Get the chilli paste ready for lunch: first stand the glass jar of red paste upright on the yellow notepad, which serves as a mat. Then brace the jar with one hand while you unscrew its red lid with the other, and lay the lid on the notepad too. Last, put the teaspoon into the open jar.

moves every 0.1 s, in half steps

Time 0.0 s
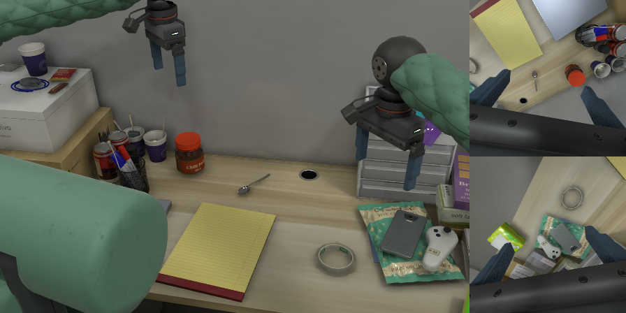C533 R563633443500600500447500585110e604596325 L455614520500600500447500585110e338578476

R499498496 L499496496500500500480
R498496498 L499506506
L498522522500502500500
L500544540500506500500
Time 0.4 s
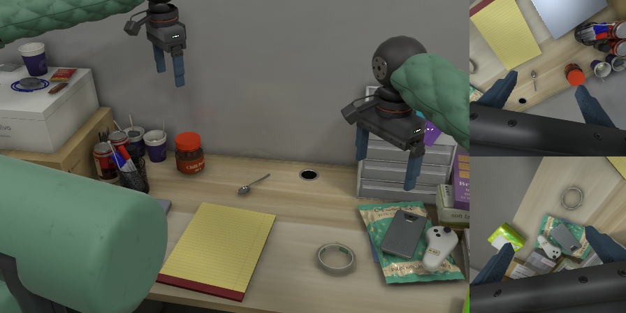C533 R563633443500600500447500585110e604596325 L456617523500600500448500585090e338579478

R500498498 L499560555500508500500
L498570562502508500500
L497572566502508500500
L499574567502510500500e522544540
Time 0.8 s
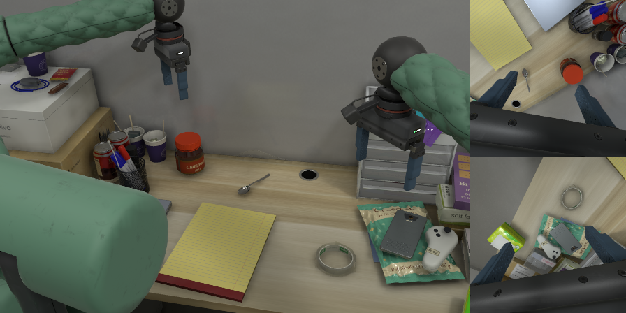C533 R563633443500600500447500585110e604596325 L456633537500600500453500588090e340588484

L497574566500510500500e524544540
L498576564500508500500e524548540
L498578564502508500500e526552541
L500578565502508500500e526556541
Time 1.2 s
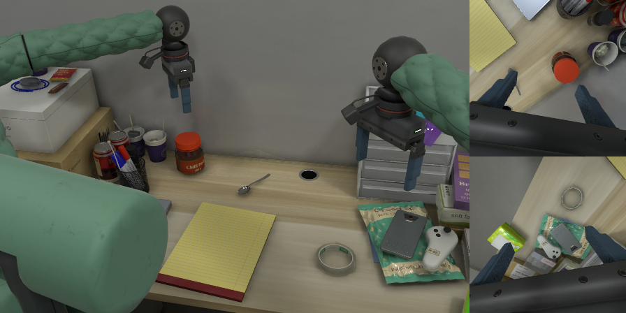C533 R563633443500600500447500585110e604596325 L456650552500600500459500591090e344597491

L498578562502508500500e528560541
L499578559502508500500e526562539
L497580554502510498500e526566537
L498570540502508498500e520560529
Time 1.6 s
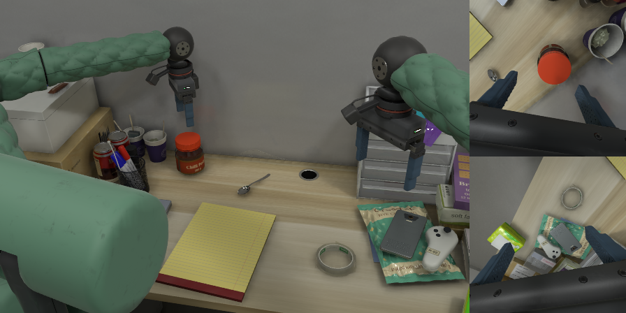C533 R563633443500600500447500585110e604596325 L456667565500600500465500594090e347607497

L498556524502506500500e518552525
L498534510
L498512502
hold
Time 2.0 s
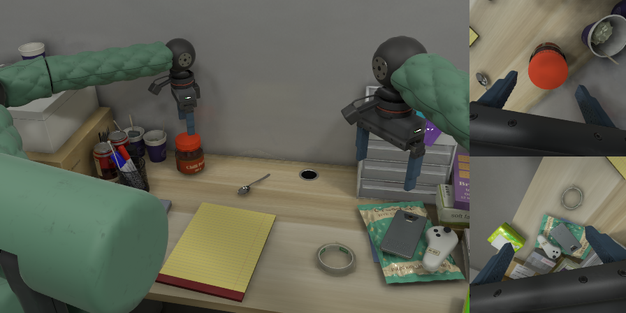C533 R563633443500600500447500585110e604596324 L456674567500600500467500594090e349611499

hold
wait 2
L499496496
L499492494
L497492491
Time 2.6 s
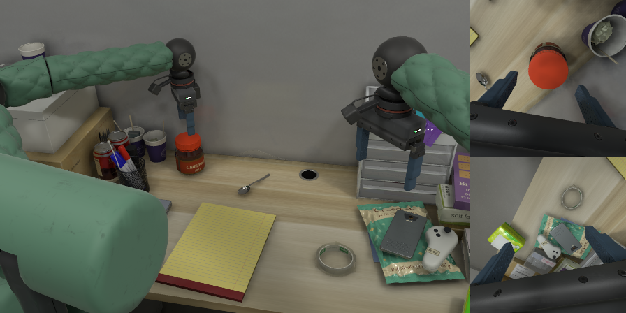C533 R563633443500600500447500585110e604596324 L456674567500600500467500594090e349611499

hold
hold
hold
L498514500
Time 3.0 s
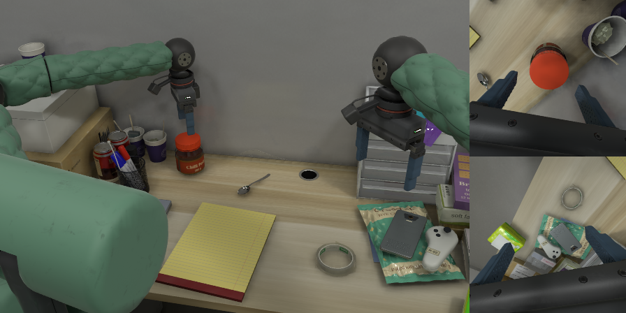C533 R563633443500600500447500585110e604596324 L456674567500600500467500594090e348610498

L496534501
L496548499
L498548498
L499542496
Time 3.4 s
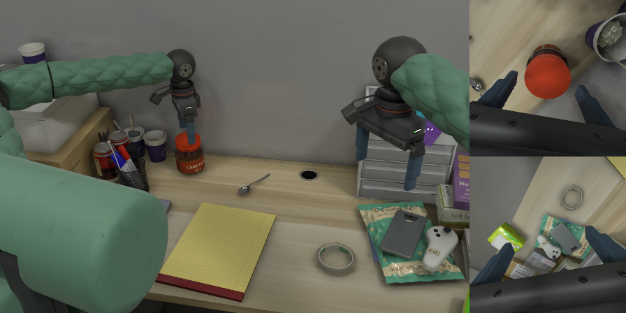C533 R563633443500600500447500585110e604596325 L455683567500600500467500594090e349613499

L498530498500500500460
L496514497500500500460
L497506495500500500460
L497502495500500500490
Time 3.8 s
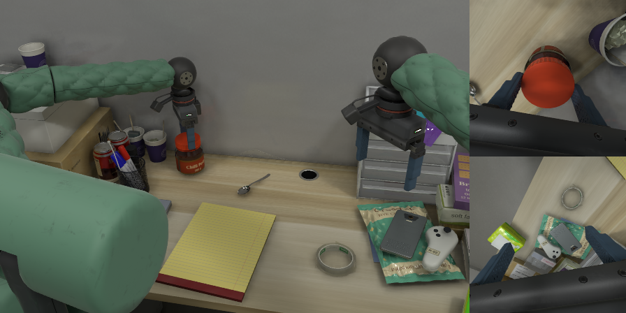C533 R563633443500600500447500585110e604596324 L455687568500600500467500594074e349614500

L498502498500500500490
L498502498500500500490
hold
hold
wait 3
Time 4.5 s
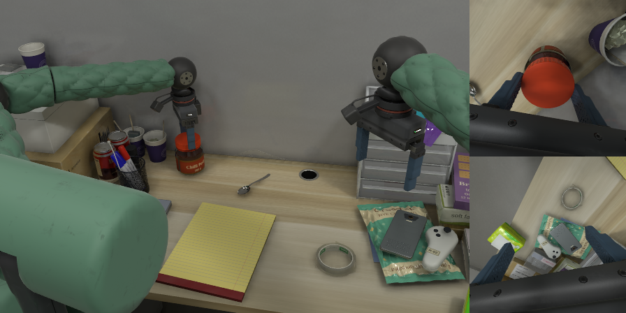C533 R563633443500600500447500585110e604596325 L455687568500600500467500594074e349614500

R482508499501506508500 L499482494
R465522502499512518500 L502462490500502500500
R455532505498514524500 L510432477500510500500
R451534504499516528500 L519412458502518500500e506498503
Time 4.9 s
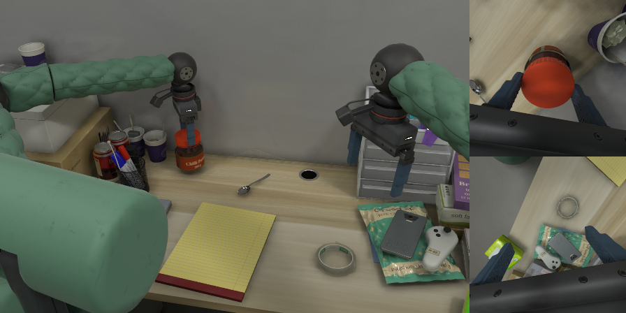C533 R557638445489599499453496588110e605601326 L456682566500600499470501595074e349613499

R447534502499518528500 L531412436502524498500e506498503
R449536504499518528500 L537426419500528498500e505506505
R446538507499518528500 L541446409500532500500e509514509
R448538510499518530500 L540460405500532500500
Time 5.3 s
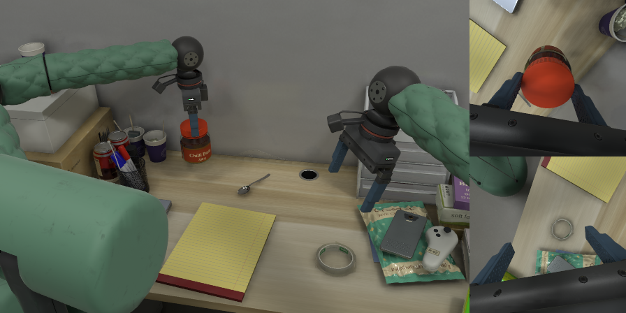C533 R546646446469595502467487594110e607611328 L464667551500600500489499599074e348609498

R450536508499516530500 L540470401500530500500
R452536506499516528500 L537474397500532500500
R450536508499518528500 L536480390498532500500
R450536508499518528500e505564509 L534486392498532500500e518518515
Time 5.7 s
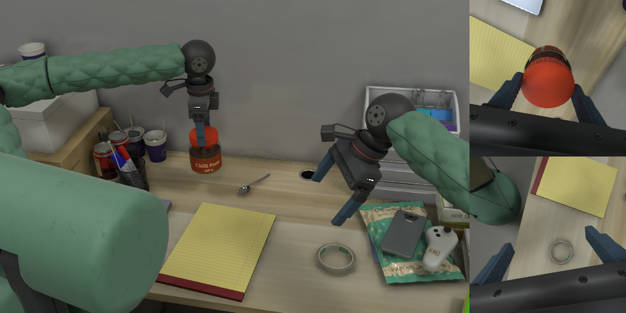C533 R535654449450587506482483597110e609624329 L472662529500600500512500599074e349611499

R452536508499518528500e503566507 L529492393500532500500e518508513
R454536509499518528500e503572507 L528496391500532500500e520502513
R454538509499518530500e501578506 L526500389498530500500e524486512
R456538509499516530500e499576504 L524508390498530500500e527468508
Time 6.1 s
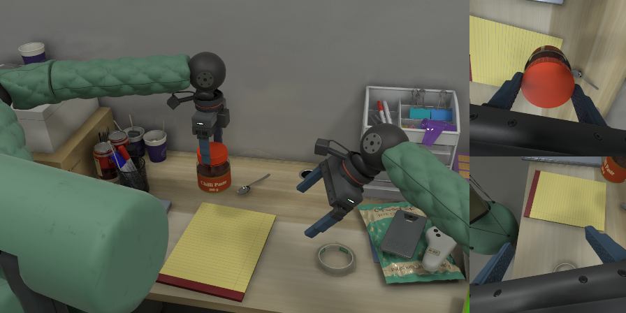C533 R526663451435574513499482598110e610638328 L478662507500600500534500594074e352611501

R458538509499516528500e498578502 L522514390500532498500e530458505
R458538509499518528500 L518520389500532500500
R458538509499518528500 L515530395498532500500
R460540512499518528500 L514542401498532500500
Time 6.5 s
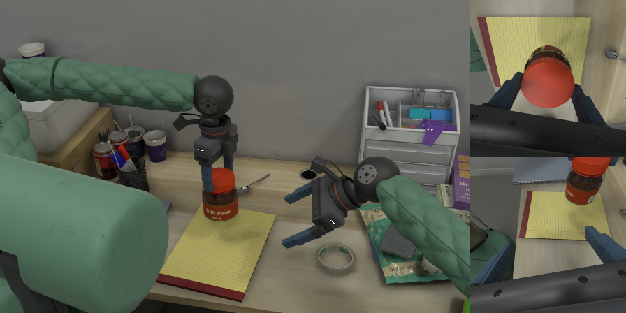C533 R517671454423560522515484598110e610653327 L482667485500600501555499583074e357603501

R462542512499518528500 L509556416498530500500
R464540510499518528500 L505564434500526500500
R466542511499518528500 L500560460500518500500
R468542513499518528500e481588491 L499548480500510500500
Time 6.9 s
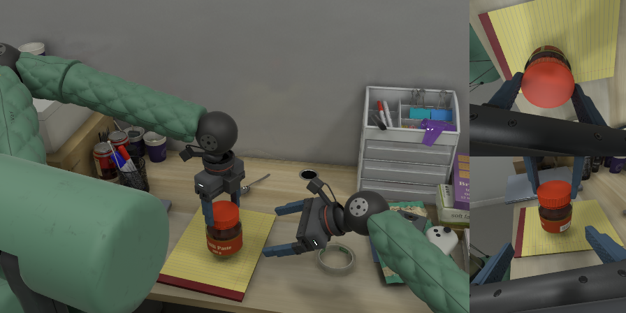C533 R509681457416543532530489595110e607670325 L484681471500600501570499572074e365598503

R470544511499518528500e477588490 L499528494
R472542512499518528500e474590488 L499514496500500500516
R476540508500516526500e472588487 L499504496500500500500
R483532507500514522500
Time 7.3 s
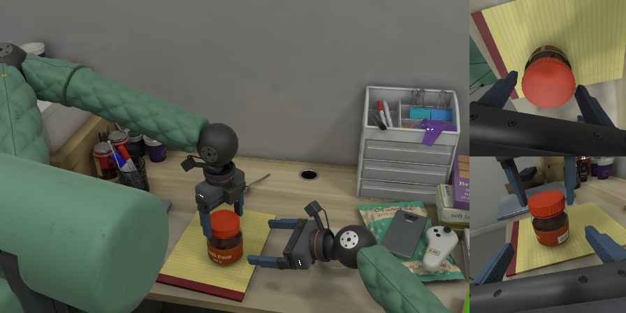C533 R503690460413526543543497590110e603687322 L484685471500600500571499571090e366598504

R489520504
hold
R500496498500500500500
hold
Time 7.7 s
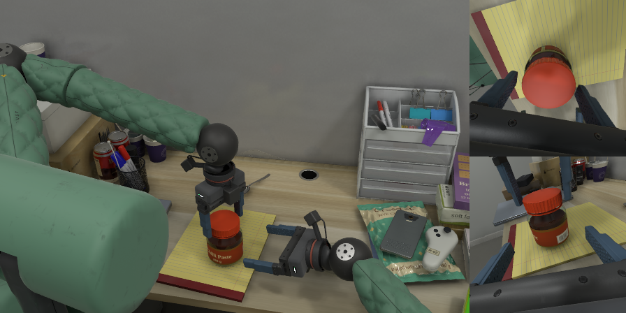C533 R502693461414521546547500588110e601693321 L484686471500600500571500571090e366599504

hold
R498498498
hold
hold
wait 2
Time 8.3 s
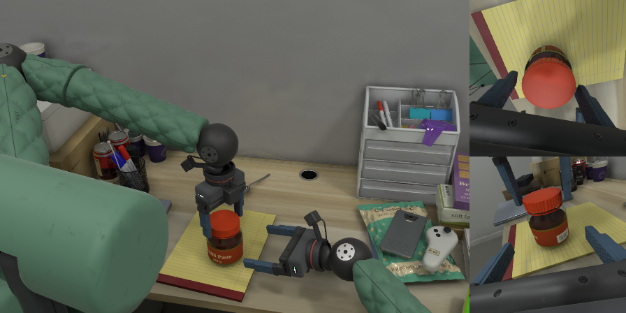C533 R502693461414521546547500588110e601693321 L484686471500600500571500571090e366599504

hold
R499494496
R499492496
hold
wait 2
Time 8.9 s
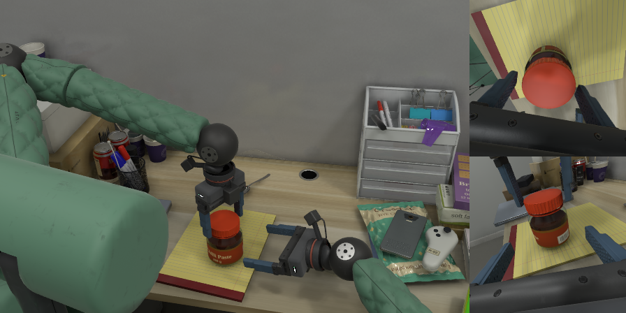C533 R502693461414521546547500588110e601692321 L484686471500600500571500571090e366599504

R487502504 L498496500500516500500
R474506512 L498496502500536500500
R458508522 L498496500500566500500
R447510528 L500496498500594500500
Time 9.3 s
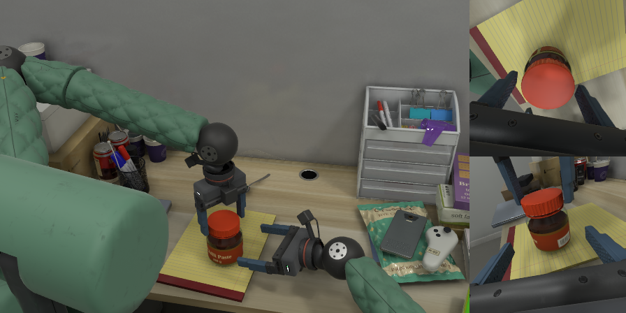C533 R497694464414521546547500588110e599693325 L483685471500600500586500550090e366600504

R438512531 L500496498500610500500e507516507
R438512531 L498496498500610500500
R448510524 L498496498500608500500
R456506519e479504539 L498496498500610500500
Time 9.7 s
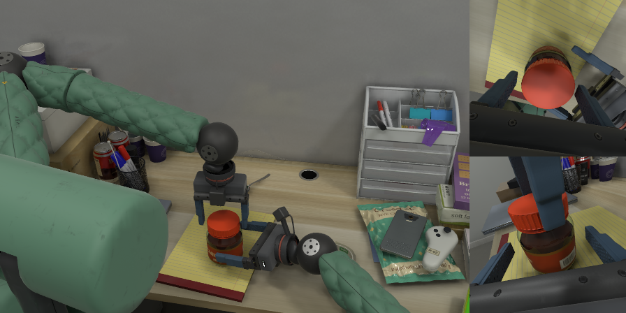C533 R485697470413521546547500588110e594694336 L483685471500600500596500474090e365604505

R465504515e483502532 L501496496500612500500
R474504512e484504526 L501498496500614500500
R485500506e490506515 L498498498500612500500
R496498499500500500460e493508505 L498496498500604500460
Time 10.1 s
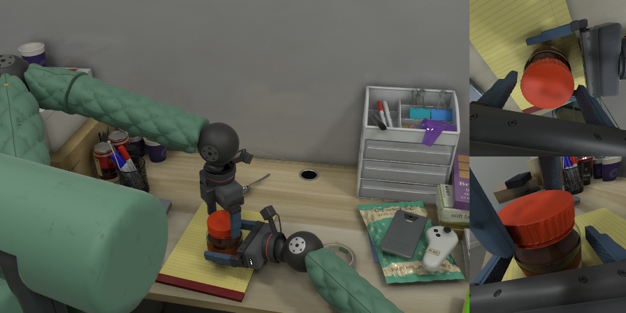C533 R479699473413521546547500589110e592694341 L484686471500600500547500412090e365606506

R498496498500500500460e495508503 L498496498500574498460
R498498498500500500460e493508505 L500496498500536498460
R496498499500500500460e493508505 L498498498500512500490
R498498498500498500490e493508505 L500498498500504500490
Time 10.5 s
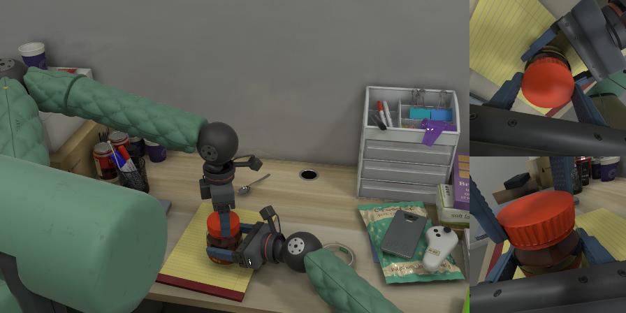C533 R479698473414521547548500588083e592693340 L483685471500600500515500401073e365608506

R498498498500498500490 L500498498500504500490
R498498498500498500490
hold
hold
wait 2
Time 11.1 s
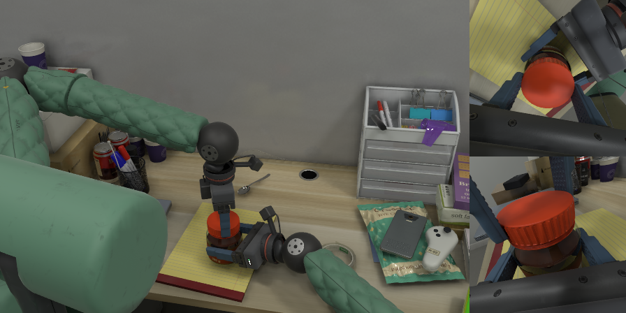C533 R479698473414521547548500588083e593693341 L484685471500600500515500401073e365608506

L499498496500476500500
L499498496500444500500
L500498498500410500500
R500498502500510500500 L498498500502388500500e506490501
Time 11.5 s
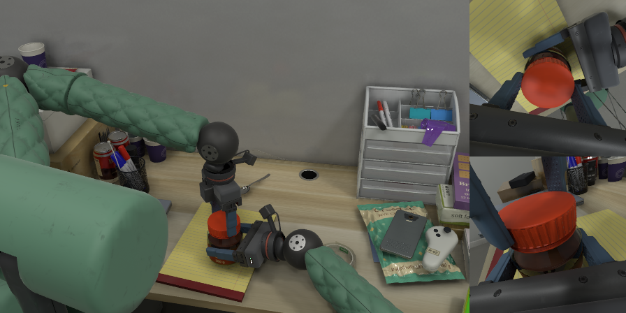C533 R479698473411521542542500591081e591695342 L484685471500600499551499414073e365606506

R504498499500510500490 L496500499502380500500
R504498499500512500490 L496500501502376500500
R504498499500510500490 L496500501502378502500
L498500502502386502500
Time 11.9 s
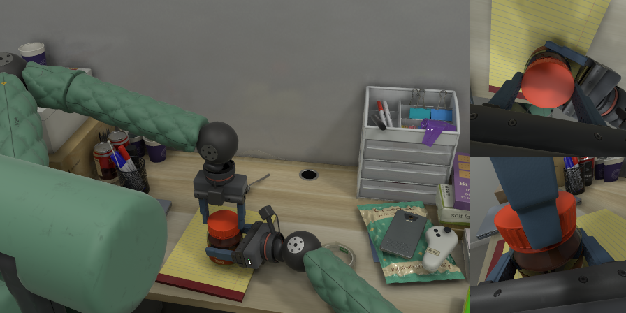C533 R478698473413520545546500589081e591694341 L484685471500600499599499483073e365604506

L498500502502388502500e511478498
L498500502502388502500
L496500501504386501500
L496502501504388503500e512476498
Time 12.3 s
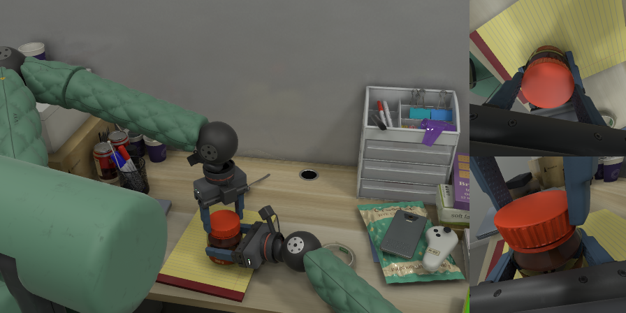C533 R478698473413521545546499589081e592694341 L484685471501600499581500559073e366600504

L498502502502388502500
L498502502502388502500
L496502501502388502500
L496502501502386502500
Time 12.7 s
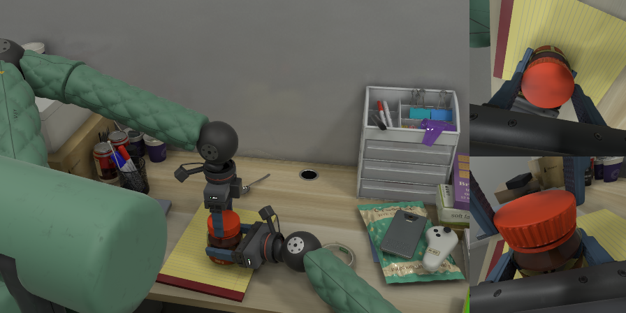C533 R479698473413520545546500589081e592695341 L484685471501600499514501599073e367596503

L496502501502388502500
L496502501502386502500e517468495
L496502499502386502500
L496504499502388502500
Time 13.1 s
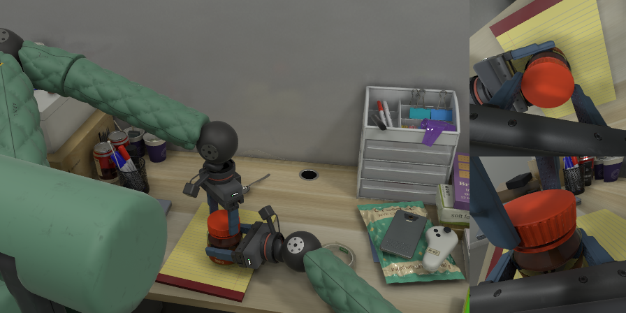C533 R479698473413520545546500589081e591694341 L484685471501600499438501578073e368589501

L496504499502388502500
L496504501502386502500
L496504501502386502500e519468493
L496504501502386502500
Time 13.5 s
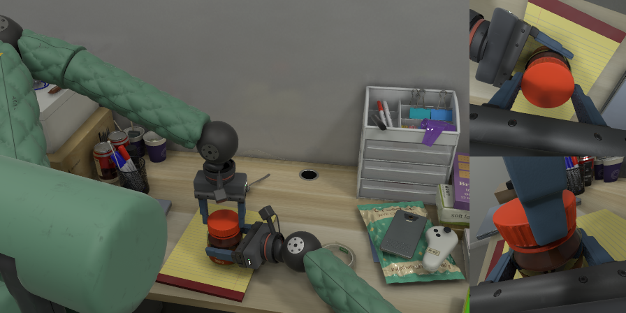C533 R479698473413520545546500589081e591695341 L484685471501600500400501509073e370582499

L496504501502386502500
L496502499502394502500
L496490499502432500500
L498478500
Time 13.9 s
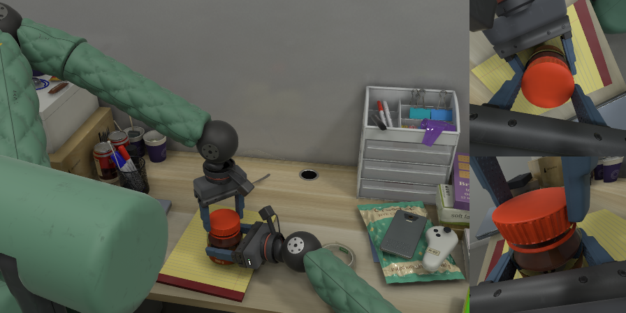C533 R479698473413520545546500589081e592695341 L484684471501600500413501451073e373574495

L496478499
L496488497500498502500
hold
hold
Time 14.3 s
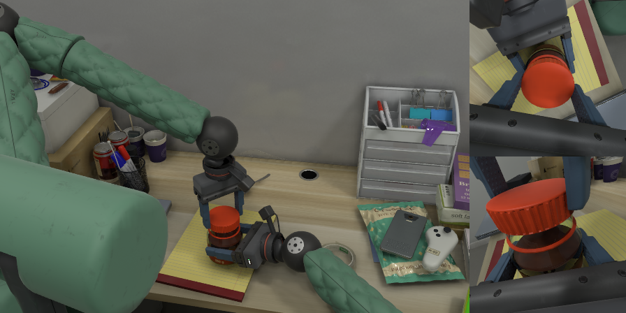C533 R479698473413520545546500589081e592694341 L484682471500600499413500450073e372573495

R505498497500502500529 L499474508502504500500
L498456522502512500500
L499464559502520500500
L500488589500526500500
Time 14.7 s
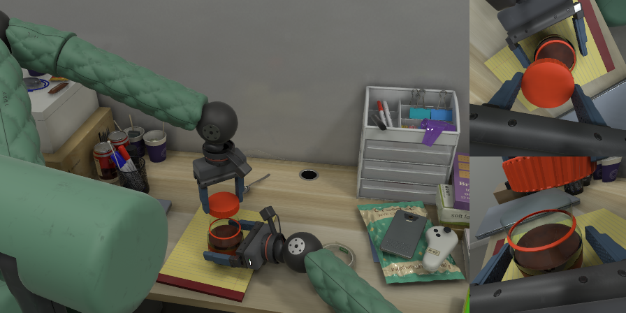C533 R479698473414520546547500588110e592694341 L484676479500600500409500459073e367575494

L503506608500530500500
R500498498 L503518608502532500500
R514492490 L501546583502532500500
R531488481500500500500 L499576555502532500500
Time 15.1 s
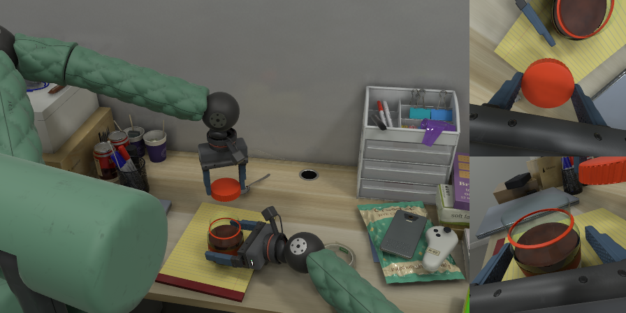C533 R481698472414521546547500588110e593694340 L485684500500600499402500482073e365585498

R551482470 L500598526502532500500
R565476462 L499602506502530500500
R578468458 L498586498502522500500
R580464454e528492440 L499564496500512500500
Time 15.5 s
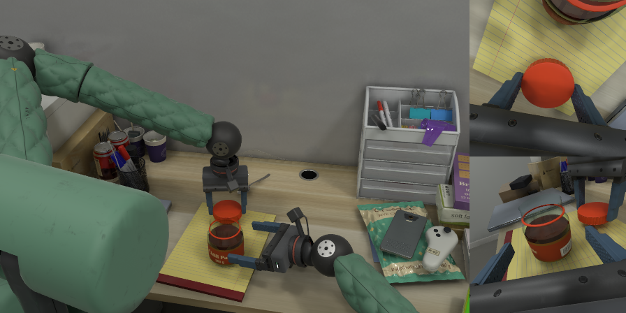C533 R496693465414521546547500588110e598693328 L485704502499600500400499500073e370594504

R578460456e527486444 L498534498500506498500
R576456458 L498516498500502498517
R560462465 L498504498
R545470475
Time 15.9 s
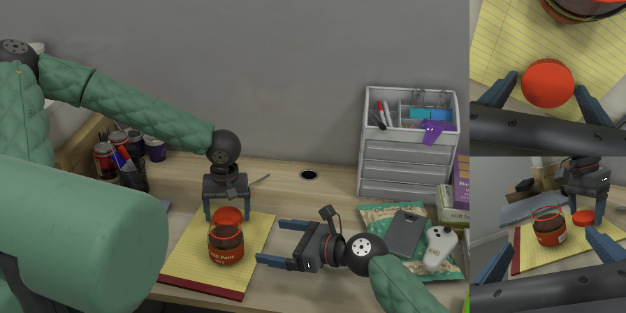C533 R510686457414521546547500588110e604689316 L485708502500600500400500502090e371597505

R523482485
hold
hold
hold
R500498498
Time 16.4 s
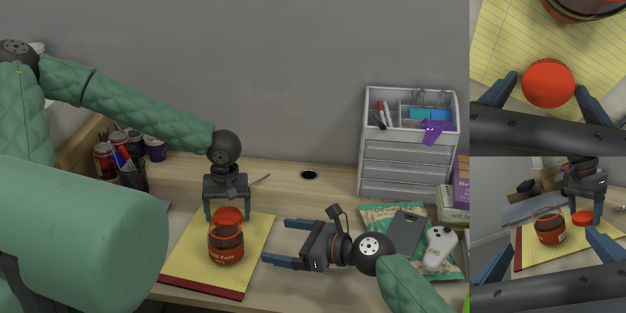C533 R512684456414521546547500588110e605689314 L485708502500600500400500502090e371597505

hold
L498496498
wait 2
L502476502500502500500
L506452511500506500500
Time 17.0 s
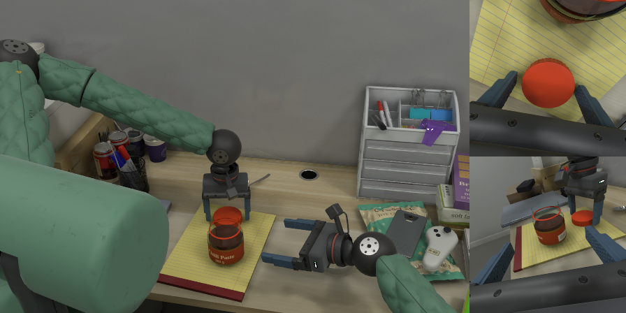C533 R512685456414521546547500588110e605689314 L485707502500600500400500502090e370597505

L517438531496516501500
L528440551494528501460
L537450571491534503460
L544464580491536503460
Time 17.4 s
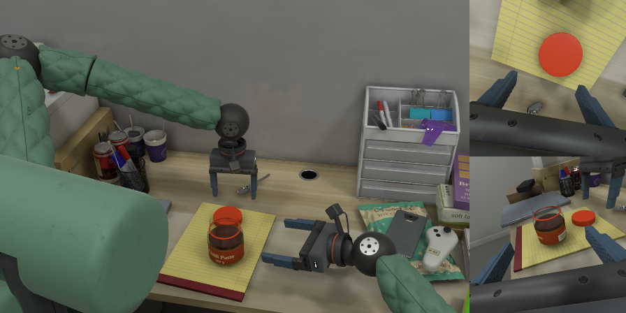C533 R512685456414521546547500588110e605689314 L491695513499600496402499520088e374594505

L545478584491536503460
L545486584491534503468
L545492584491534503500
L545500586493536503500
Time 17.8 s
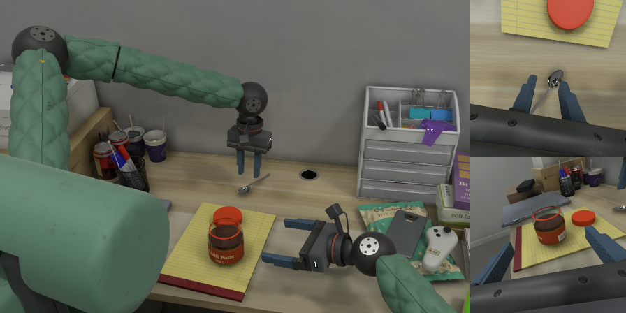C533 R512685456414521546547500588110e605689314 L501692531494599489410500544035e388591509

L545512586493536503500
L542520580493534503500
L531528560495528503500
L517530535498520502500
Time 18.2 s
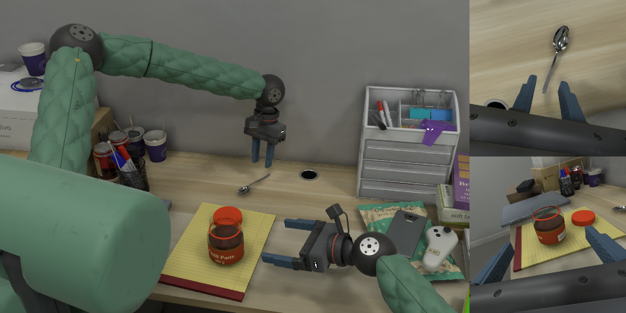C533 R512685456414521546547500588110e605689314 L509697547489598486423500564035e406592512

L505518517500512502500
hold
hold
hold
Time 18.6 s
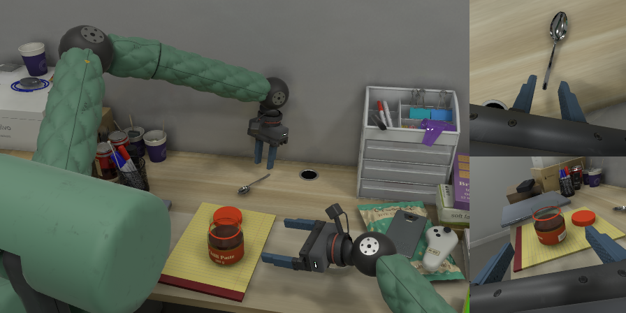C533 R512684456414521546547500588110e605689314 L510700550487598486427500568035e409593513

L496518497
L494538497
L494544497500498500500
L498534498
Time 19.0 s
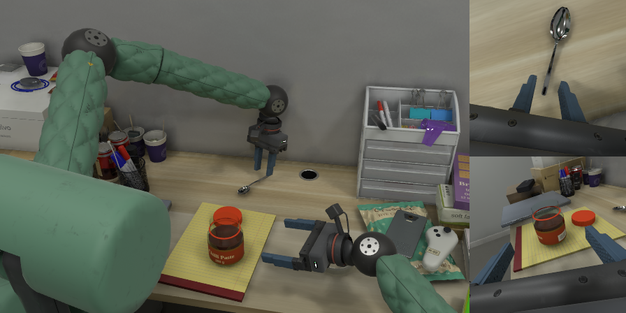C533 R512685456414521546547500588110e605689314 L510706550487598486426500568035e411596514

L499526496
L499518496
L498508498
hold
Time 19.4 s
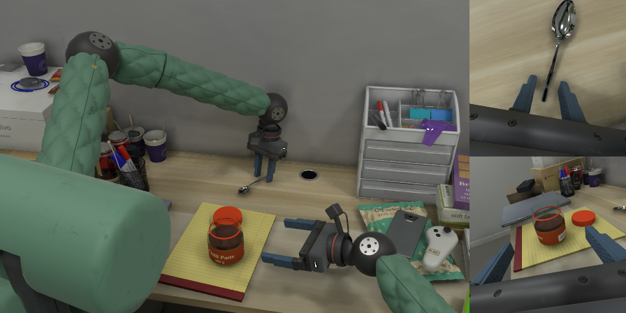C533 R512684456414521546547500588110e605689314 L510711550487598486426500567035e412597514

L498500498
L498500498500500500465
hold
hold
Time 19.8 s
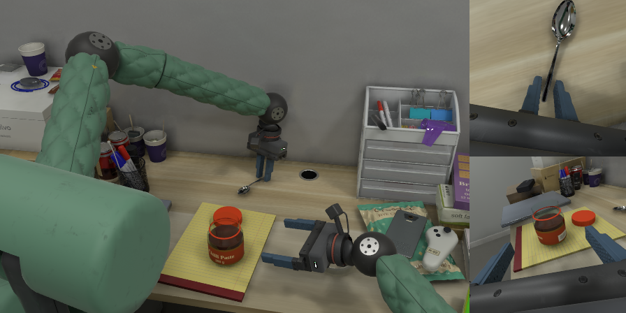C533 R512685456414521546547500588110e605689314 L510711550487598486426500567009e412598514

hold
hold
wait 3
L499482494502502498500
L502464488503506496500
